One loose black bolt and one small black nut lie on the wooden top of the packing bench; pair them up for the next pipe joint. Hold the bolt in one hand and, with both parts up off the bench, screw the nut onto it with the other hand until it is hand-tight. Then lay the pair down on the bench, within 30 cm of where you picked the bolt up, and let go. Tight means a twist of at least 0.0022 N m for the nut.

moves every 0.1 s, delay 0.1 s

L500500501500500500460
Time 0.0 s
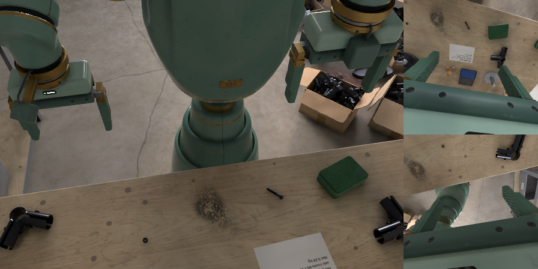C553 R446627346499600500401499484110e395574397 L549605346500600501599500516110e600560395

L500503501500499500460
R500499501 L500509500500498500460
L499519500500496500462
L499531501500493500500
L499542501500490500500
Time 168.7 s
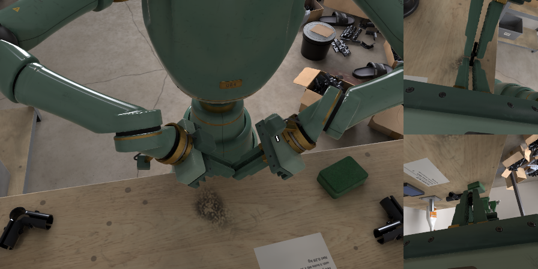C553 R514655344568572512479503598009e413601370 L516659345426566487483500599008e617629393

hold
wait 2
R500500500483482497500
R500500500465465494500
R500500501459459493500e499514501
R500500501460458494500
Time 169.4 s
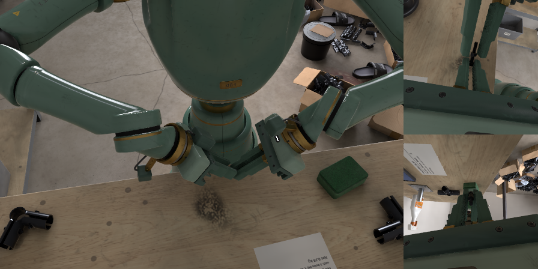C553 R514655344569572512456528585019e413605370 L516659345426566487483500599008e617629393

R500500501460458494500
R500500500459458493500
R500499500459458493500
R500499501460458493500
R500500501460459493500
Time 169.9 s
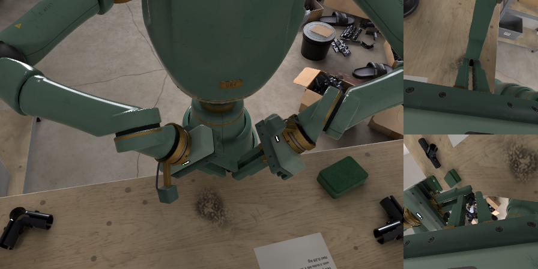C553 R514655344568572512428569491019e412613371 L516659345426566487483500599008e616629393

R500500500460459493500
R500500501460458493500e502510501
R500500501459458493500
R500500500459459493500
R500500501459459494500
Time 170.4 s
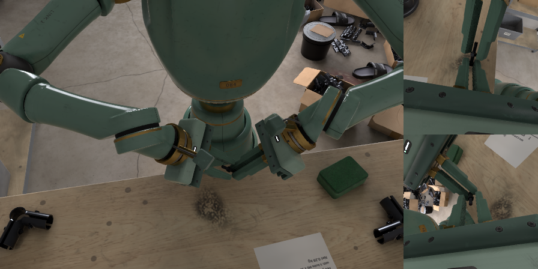C553 R514655344569572513482533407019e413620372 L516659345426566487483500599008e616629393

R500500501460459494500
R500500500459458493500
R500499500459458493500
R500499501460459493500
R500500501460459493500
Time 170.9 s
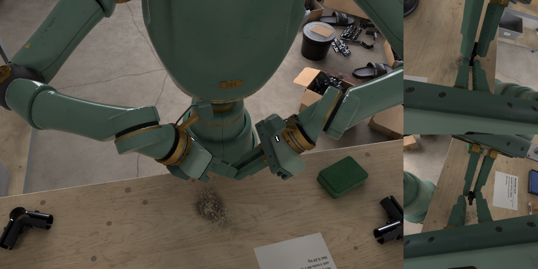C553 R514655344568572512556460427019e415628374 L516659345426566487483500599008e616629393

R501500500459458493500
R501499500459459493500
R500500501460459493500
R500500501460459494500
R500500500462462494481
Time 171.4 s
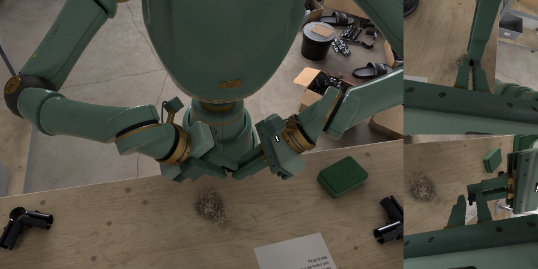C553 R514655344569572512570430518019e418635375 L516659345426566487483500599008e616629393

R500499500477476496500
R500499501492491498500
hold
R500500501503503501500
R500500500517518503500
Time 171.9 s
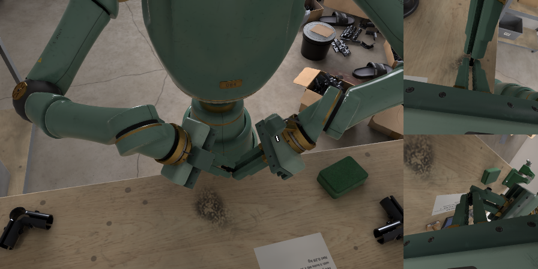C553 R514656344569572512543446573009e419639376 L516659345426566487484501599008e617629394

R500500500533534506500
R500499501539540507500
R500499501540541507500
R500499501540542507500
R500499500540542507500
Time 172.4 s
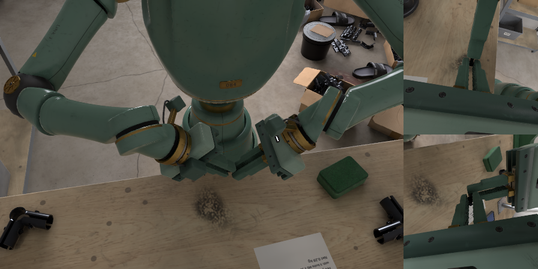C553 R514656344568572513571430511009e417634375 L516659345426566487484500599008e617629394

R500499500541542507500e494483497
R500499501541542507500
R500499501540541507500
R500500501540541507500
R500500500541542507500
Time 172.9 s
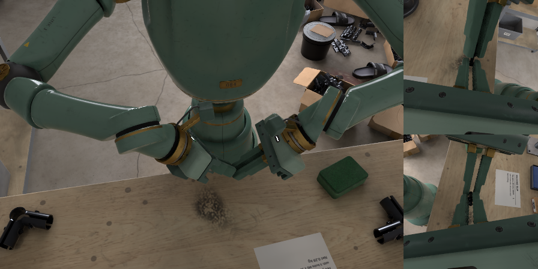C553 R514656344569572512540477411009e414626373 L516659345426566487484500599008e617629394

R500499500541542507500
R500499501541542507500
R500499501540541507500
R500500501540541507500
R500500500541542507500
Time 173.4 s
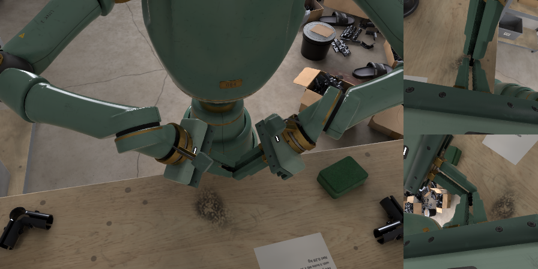C553 R514656344568572512462549421009e413619372 L516659345426566487483500599008e617629394

R500499500540542507500
R500499500540541507500e499483498
R500499501540541506500
R500500501540542506500
R500500501540542507500
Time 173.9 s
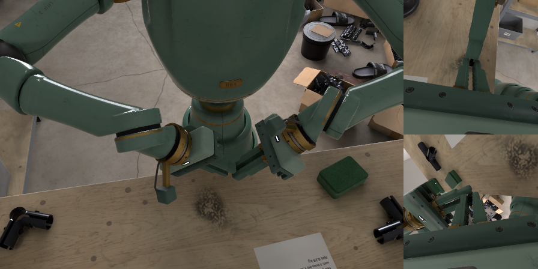C553 R514656344568572512427566520009e412611371 L516659345426566487483500599008e616629394

R500499501541541507500
R500499500541541506500
R500500500537539506510
R500500500523524504500
R500499501508508502500
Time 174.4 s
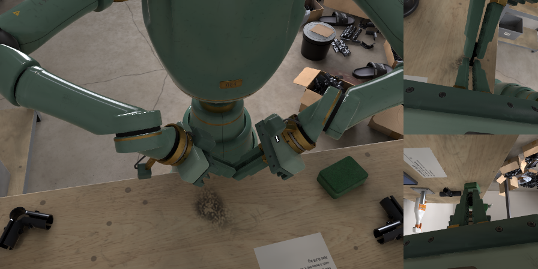C553 R514656344569572512466516593009e413603370 L516659345426566487483500599008e616629393

hold
hold
hold
R500500501482482497500e500504500
R500500501465465494500
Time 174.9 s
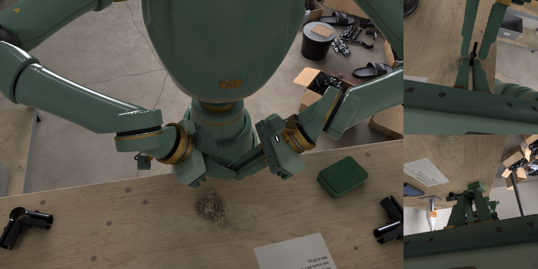C553 R514656344568572512476506597019e413602370 L516659345426566487483500599008e616629393

R500499500460459493500
R500499500460458493500
R500500501460458493500
R500500501460458493500
R500500500459458493500
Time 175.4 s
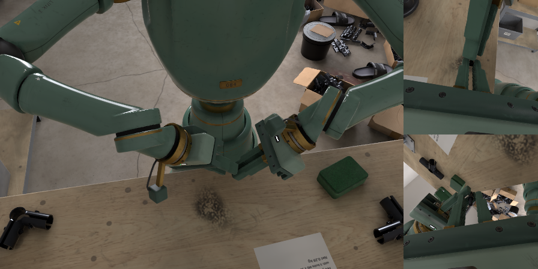C553 R514656344569572512428565525019e412610371 L516659345426566487483500599008e616629393

R500499500460459493500
R500499501460459493500e501510501
R500500501459459493500
R501500501459458494500
R500500501459458494500
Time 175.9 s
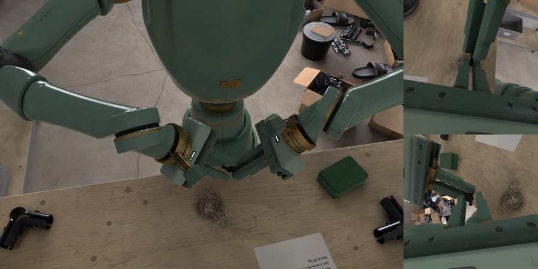C553 R514656344569572512453557432019e412618372 L516659345426566487483500599008e616629393

R500500500460458493500
R500500500460459493500
R500500500459459493500
R500499501459459493500
R500499501459458493500
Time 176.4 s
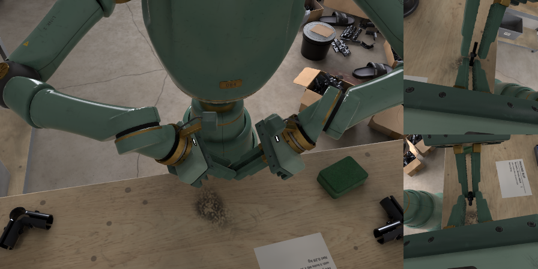C553 R514656344569572512537481409019e414625373 L516659345426566487483500599008e616629393

R500500501459458494500
R500500500460459494500
R500500501460458493500e504510502
R500500501460459493500
R500500500460459493500
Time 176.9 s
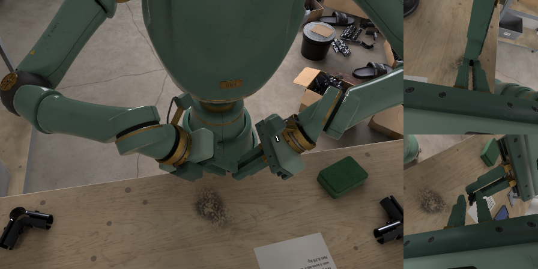C553 R514656344568572513573432495019e416632374 L516659345426566487483500599008e616629393

R500500500459458493500
R500500500462461493481
R500500501476476496500
R500500501491492499500
hold
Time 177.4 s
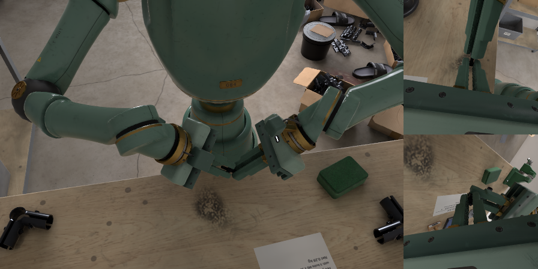C553 R514656344568572512544446571009e419638376 L516659345426566487484500599008e616629393

R501499501503503500500
R501500501518518503500
R500500501533534506500
R500499500539540507500
R500499501540541507500
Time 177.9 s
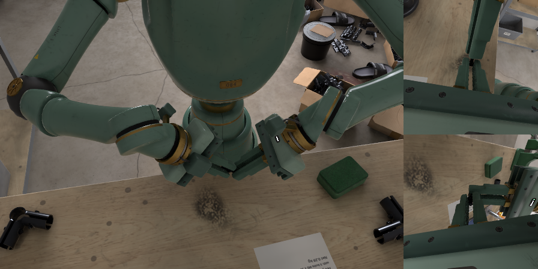C553 R514656344568572512566432533009e418636375 L516659345426566487484500599008e617629394

R500500501540542507500
R500500501540542507500
R500500500540541507500
R500500500541542507500
R501500501541542507500
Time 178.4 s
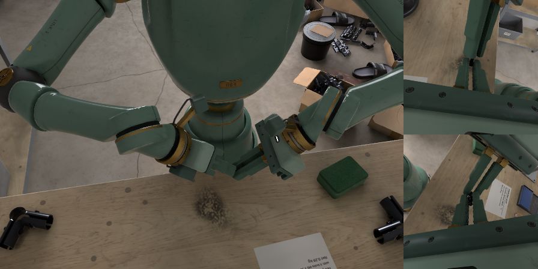C553 R514656344568572512558457430009e415629374 L516659345426566487483500599008e616629394

R500499501540541507500
R500499501540541507500
R500500500541542507500
R501500500540542507500
R501500500540542507500e498484497
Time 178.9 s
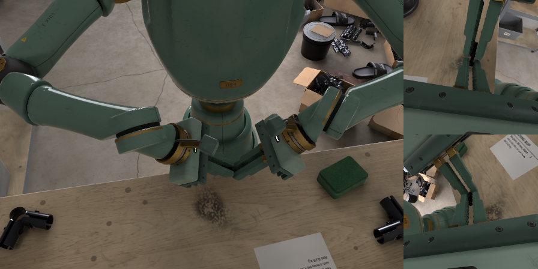C553 R514656344568572512484531406009e413622373 L516659345426566487483500599008e617629394

R500499501540541506500
R500499501541541506500
R500500501541542507500
R500500500540541507500
R501500501540541507500
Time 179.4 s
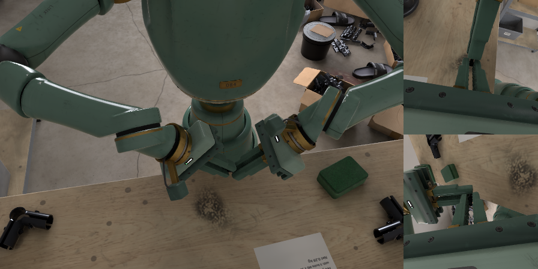C553 R514656344568572512429569488009e412614371 L516659345426566487483500599008e616629393

R500500501540542507500
R500499501541542506500e501482498
R500500500541542506500
R501500500540542507500
R501500501537538507510
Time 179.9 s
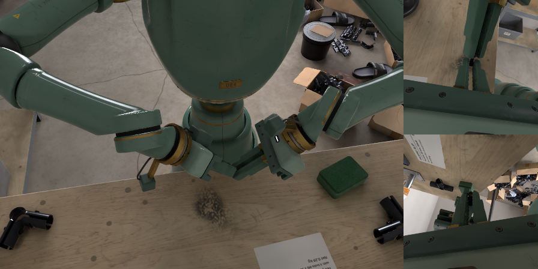C553 R514656344569572512453531583009e413606370 L516659345426566487483500599008e616629393

R500499501523524504500
R500499500508509501500
hold
hold
hold
R500500501483482497500
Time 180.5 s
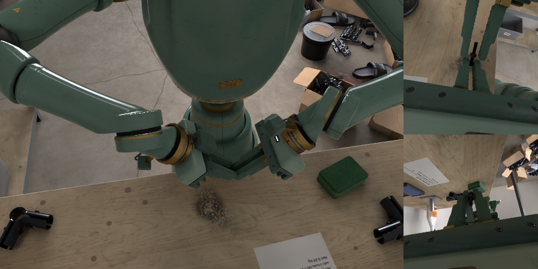C553 R514656344568572512480503598019e413602370 L516659345426566487483501599008e616629393

R500500501466464494500
R499500500460458493500
R500499500459459493500
R500499501459459493500
R500500501460458494500e500512501
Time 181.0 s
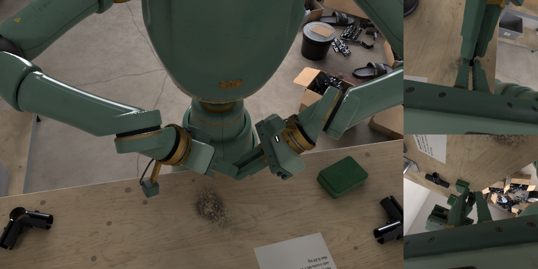C553 R514656344569572512435553555019e413609371 L516659345426566487483500599008e616629393

R500500501459458494500
R501500501460458493500
R500500500460458493500
R500499500459458493500
R500500501460459493500
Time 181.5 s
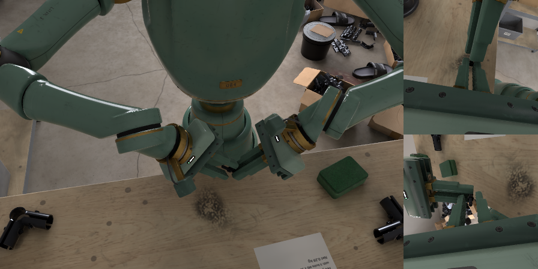C553 R514656344568572512442564450019e413617372 L516659345426566487483500599008e617629393

R500500501460459493500
R500500500459458493500e502510502
R500499500459459493500
R500499501459459493500
R500500501459458494500
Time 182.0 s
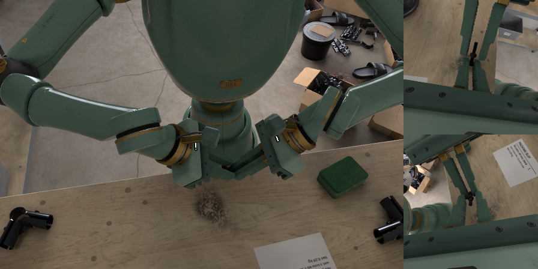C553 R514656344569572512506512401019e414624373 L516659345426566487483501599008e616629394

R500500500459458494500
R500500500459458493500
R500500501460458493500
R500500501460459493500
R500500500460459493500
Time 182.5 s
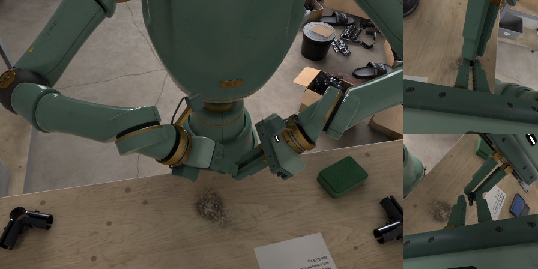C553 R514656344568572513571439464019e416631374 L516659345426566487483500599008e616629394

R500499501459458493500
R501499501459459493500
R500500500462461494481
R500500500477476496500
R500500500492492498500
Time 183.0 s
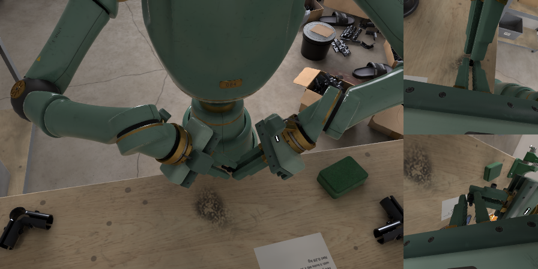C553 R514656344568572512554439558015e419638376 L516659345426566487483500599008e616629394

hold
R500499501503503501500
R500499501518518503500
R500500501533534505500
R500500500539540507500
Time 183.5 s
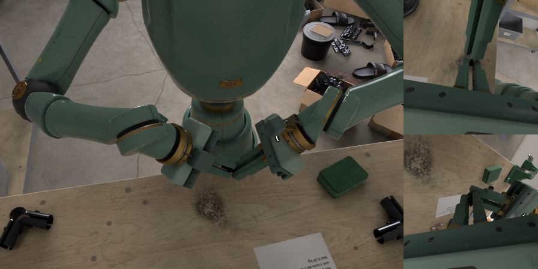C553 R514656344568572513552440560009e419638376 L516659345426566487483500599008e616629394

R500499500540541507500
R500499500540542507500
R500500501540542507500
R500500501540541507500
R500499501541541507500
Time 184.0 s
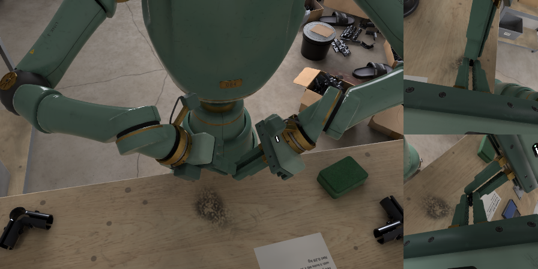C553 R514656344569572512569441457009e416631374 L516659345426566487483500599008e616629394

R500499500541542507500
R500500500541542507500e496484497
R500500501541541507500
R500499501540541507500
R500499501540542507500
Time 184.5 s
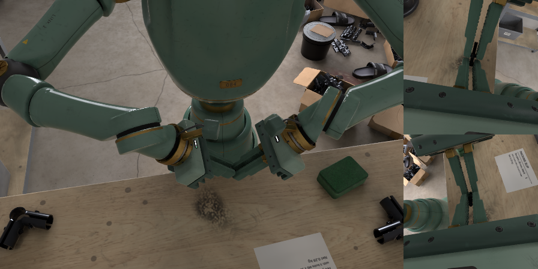C553 R514656344569572512509508401009e414623373 L516659345426566487483500599008e616629394

R500500501540541507500
R500500500541541507500
R500499500541542506500
R500499501540542507500
R500500501540541507500
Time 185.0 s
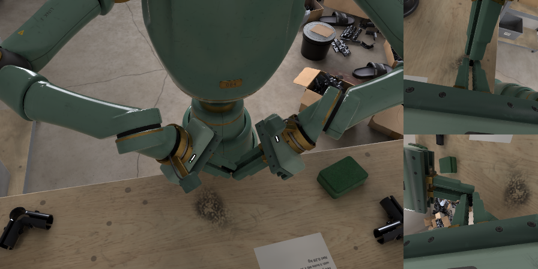C553 R514656344568572513444563446009e413616372 L516659345426566487483500599008e616629394

R501500501541542506500e499483498
R500500501541542507500
R500499501540541507500
R500499500540541507500
R501499501540542507500
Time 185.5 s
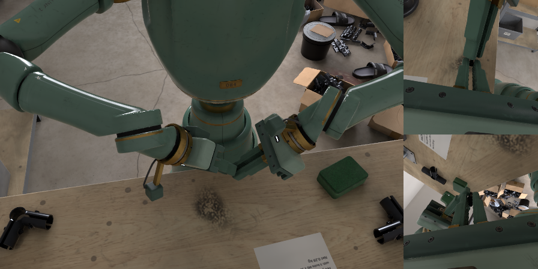C553 R514656344568572512437549560009e413608370 L516659345426566487484500599008e616629393

R501500501537539506510
R500500501523524504500
R500500500508509502500
R500499500
hold
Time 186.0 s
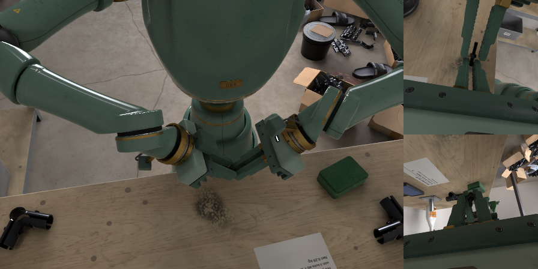C553 R514656344568572512480503598019e414602370 L516659345426566487483500599008e616629393

hold
hold
R500500501483482497500
R500500501466464494500
R499500500460459493500
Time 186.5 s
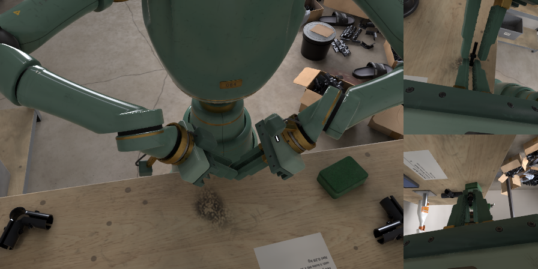C553 R515656345568572512462521590019e413603370 L516659345426566487483500599008e616629393

R500499500460459493500
R500499501460459494500e500512501
R500500501460458494500
R501500501460458493500
R501500500460459493500
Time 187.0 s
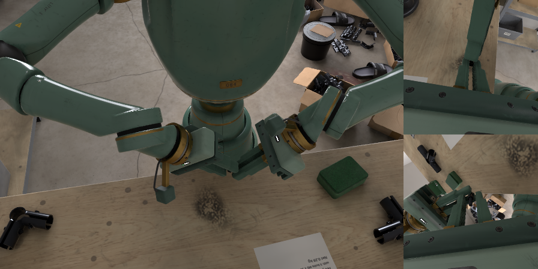C553 R514656344568572512427567514019e413612371 L516659345426566487483500599008e616629393

R500499500460459493500
R500499501463461494481
R500500501477476496500
R500500500492492499500
R500500500499499500500
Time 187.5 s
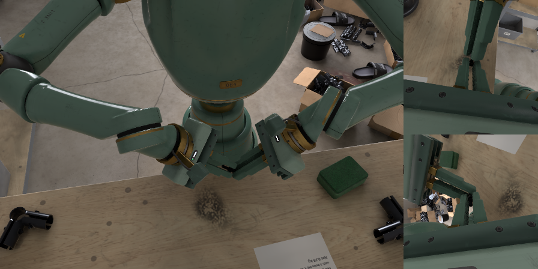C553 R515656344568572512457554428009e413619372 L516659345426566487484500599008e617629393

hold
R500499501
hold
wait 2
R500500501511511502500
R500500501521522503500
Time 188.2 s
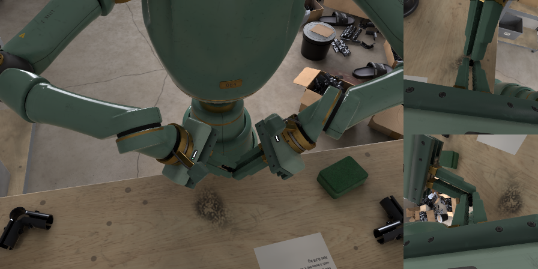C553 R514656344568572512455555430009e413619372 L516659345426566487483500599008e616629393

R500500501525526504500e500489498
R500499500525526504500
R500499500525526504500
R500500501494493499500
hold
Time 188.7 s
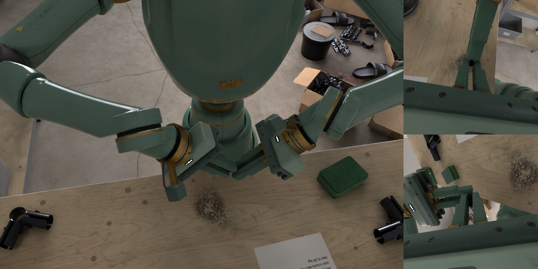C553 R514656344569572512431569481009e413614371 L516659345426566488484500599009e616629393

hold
hold
hold
R500500501505505501500
R500500501510511502500
R500499501512512502500
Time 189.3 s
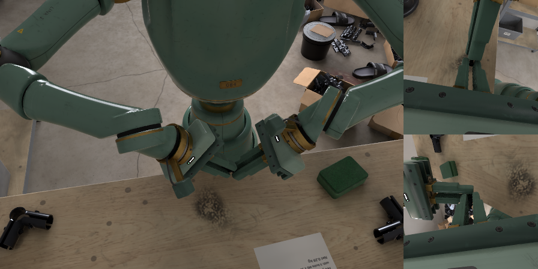C553 R514656344568572512435568466009e413616371 L516659345426566487484500599009e616629393

R500499501511511502500
R500500500506507501500
hold
R500500501
hold
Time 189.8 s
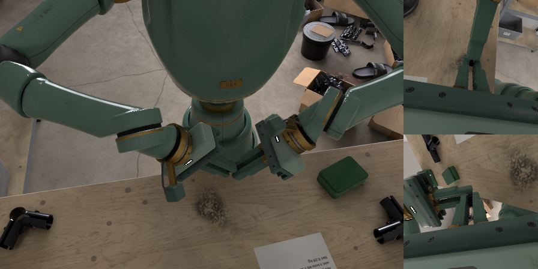C553 R514656344569572512429570487009e413614371 L516659345426566488484500599009e616629393

hold
hold
R500499501501500500517
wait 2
R500500500
hold
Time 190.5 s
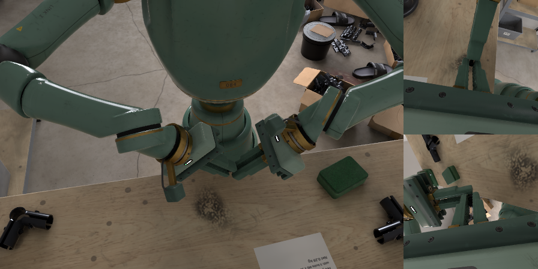C553 R514656344569572512429570487009e413614371 L516659345426566488484500599009e616629393

L500500501
R498498500
R495495500
R490489499
R484482498
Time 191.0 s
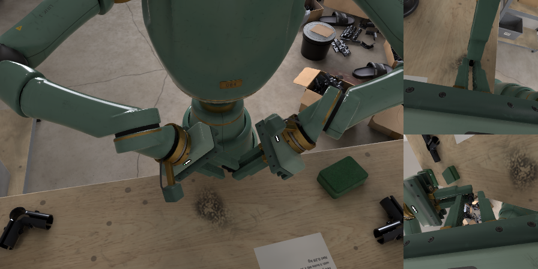C553 R514655344569572512429570487026e412614372 L516659345426566487483500599009e617629394

R476479498499500503500 L501501500500500499500
R467479499499500507500 L503505500501500496500
R461483501498500512500 L506512500501500492500
R458489504497500517500 L510520499502500487500
R459492505497500518500 L514526498503500482500
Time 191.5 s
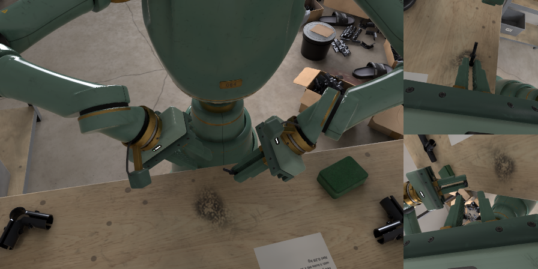C553 R498645343561578510423562486026e404606377 L518662345430570488484500599009e616628393

R462493504498500517500 L517531498504500478500
R470495503499500514500 L518533497504500476500
R481497502499499509500 L519533497503500476500
R489498501499499505500 L518531498503500477500
L516527498503500480500
